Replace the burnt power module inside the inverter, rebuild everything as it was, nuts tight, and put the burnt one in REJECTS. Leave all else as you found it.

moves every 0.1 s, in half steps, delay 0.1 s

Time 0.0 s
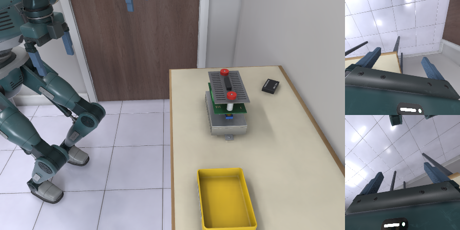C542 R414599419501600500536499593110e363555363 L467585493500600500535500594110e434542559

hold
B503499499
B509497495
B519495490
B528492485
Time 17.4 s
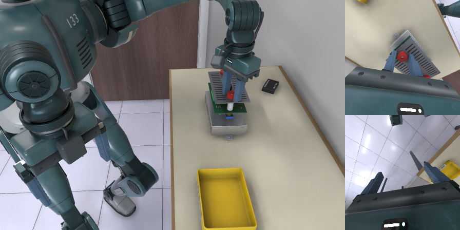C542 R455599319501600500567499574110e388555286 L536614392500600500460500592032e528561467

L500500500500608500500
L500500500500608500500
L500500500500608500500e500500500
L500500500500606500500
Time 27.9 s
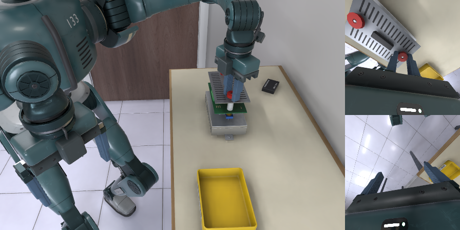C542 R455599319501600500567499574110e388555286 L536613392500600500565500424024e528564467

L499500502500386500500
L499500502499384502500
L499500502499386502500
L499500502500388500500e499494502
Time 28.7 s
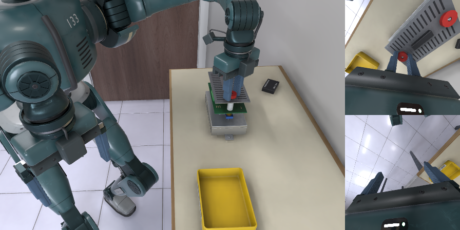C542 R455599319501600500567499574110e388555286 L536613392501600500576500565024e528562467

L499500502500386503500
L499500502500386500500
L499500502500386500500
L499500502499386502500e498492499
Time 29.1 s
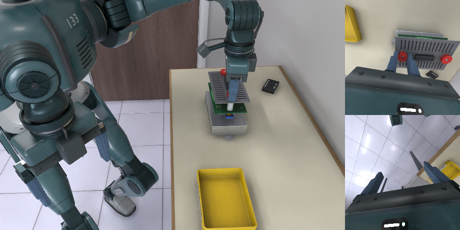C542 R455599319501600500567499574110e388555286 L536613392501600500492500600024e528562467

L499500502499386502500
L499500502499386502500
L499500502500388500504
L499500502500394500500e498492499
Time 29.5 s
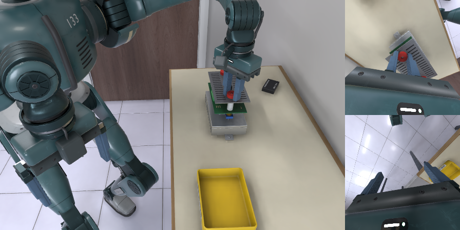C542 R455599319501600500567499574110e388555286 L536613392500600500421500561024e528561467

L500500500500432500500
hold
L500500500500496500500
hold
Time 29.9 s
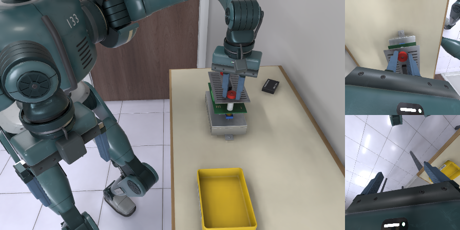C542 R455599319501600500567499574110e388555286 L536613392500600500406500535024e527560467

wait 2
L499500502500544500510
L500500500500586500508
L500500500500604500500
L500500500500608500500e500500500
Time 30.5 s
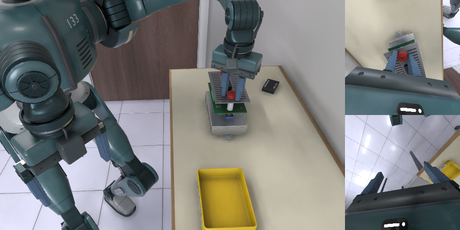C542 R455599319501600500567499574110e388555286 L536613392500600500427500569032e528561467

L500500500500608500500
L500498500500606500500
L500500500501608498500
L500500500501606498500e500498500
